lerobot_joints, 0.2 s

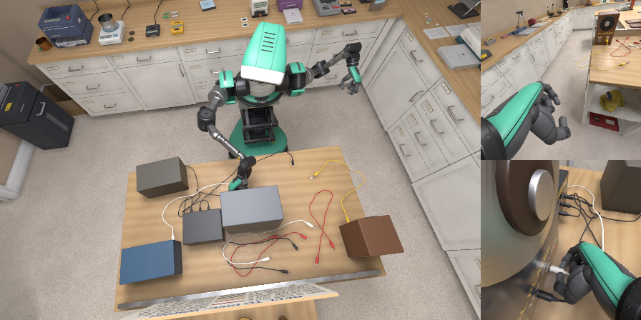R joints 125 27 -102 67 72 -87 144, 751 -198 31, 49 25 -83, -1 -96 -30, 1, tips 17 35 106, 18 56 109, 7 45 63, -10 43 56, -22 42 51. L joints 146 138 -62 132 108 -102 41, 248 453 144, 27 -39 -88, -82 -57 0, 15, tips 17 -26 106, 17 -68 107, 6 -43 75, -10 -40 66, -21 -39 59. Torso joints 102. Base. Camera 1047 -177 1110, -43 0 -90, 11 99 -5
{"right_j1.pos": 124.7, "right_j2.pos": 26.8, "right_j3.pos": -102.1, "right_j4.pos": 66.7, "right_j5.pos": 72.3, "right_j6.pos": -86.9, "right_j7.pos": 143.7, "right_grip.pos": 1, "right_thumb_x.pos": 17.4, "right_thumb_y.pos": 34.6, "right_thumb_z.pos": 106.4, "right_index_x.pos": 18.5, "right_index_y.pos": 56.0, "right_index_z.pos": 108.6, "right_middle_x.pos": 6.5, "right_middle_y.pos": 44.8, "right_middle_z.pos": 62.5, "right_ring_x.pos": -9.8, "right_ring_y.pos": 42.8, "right_ring_z.pos": 56.2, "right_little_x.pos": -21.8, "right_little_y.pos": 42.0, "right_little_z.pos": 50.9, "left_j1.pos": 145.9, "left_j2.pos": 138.1, "left_j3.pos": -61.9, "left_j4.pos": 131.5, "left_j5.pos": 107.8, "left_j6.pos": -102.1, "left_j7.pos": 40.6, "left_grip.pos": 16, "left_thumb_x.pos": 17.0, "left_thumb_y.pos": -25.8, "left_thumb_z.pos": 106.1, "left_index_x.pos": 17.2, "left_index_y.pos": -68.0, "left_index_z.pos": 107.3, "left_middle_x.pos": 6.4, "left_middle_y.pos": -43.4, "left_middle_z.pos": 74.5, "left_ring_x.pos": -10.3, "left_ring_y.pos": -39.9, "left_ring_z.pos": 65.9, "left_little_x.pos": -21.5, "left_little_y.pos": -39.2, "left_little_z.pos": 59.5, "t1.pos": 101.9, "forward.pos": 0.0, "left.pos": 0.0, "turn_left.pos": 0.0}

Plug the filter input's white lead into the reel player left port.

{"right_j1.pos": 124.6, "right_j2.pos": 26.0, "right_j3.pos": -102.0, "right_j4.pos": 65.6, "right_j5.pos": 72.4, "right_j6.pos": -87.3, "right_j7.pos": 143.9, "right_grip.pos": 0, "right_thumb_x.pos": 18.4, "right_thumb_y.pos": 47.2, "right_thumb_z.pos": 99.4, "right_index_x.pos": 21.5, "right_index_y.pos": 42.0, "right_index_z.pos": 98.6, "right_middle_x.pos": 6.6, "right_middle_y.pos": 45.8, "right_middle_z.pos": 61.5, "right_ring_x.pos": -9.9, "right_ring_y.pos": 43.8, "right_ring_z.pos": 55.2, "right_little_x.pos": -21.8, "right_little_y.pos": 42.0, "right_little_z.pos": 49.9, "left_j1.pos": 145.9, "left_j2.pos": 138.1, "left_j3.pos": -61.9, "left_j4.pos": 131.5, "left_j5.pos": 107.8, "left_j6.pos": -102.0, "left_j7.pos": 40.5, "left_grip.pos": 15, "left_thumb_x.pos": 17.0, "left_thumb_y.pos": -25.9, "left_thumb_z.pos": 106.0, "left_index_x.pos": 17.4, "left_index_y.pos": -67.1, "left_index_z.pos": 107.6, "left_middle_x.pos": 6.4, "left_middle_y.pos": -43.5, "left_middle_z.pos": 73.8, "left_ring_x.pos": -10.4, "left_ring_y.pos": -39.9, "left_ring_z.pos": 65.9, "left_little_x.pos": -20.7, "left_little_y.pos": -39.1, "left_little_z.pos": 59.1, "t1.pos": 101.9, "forward.pos": -0.1, "left.pos": 0.0, "turn_left.pos": 0.0}
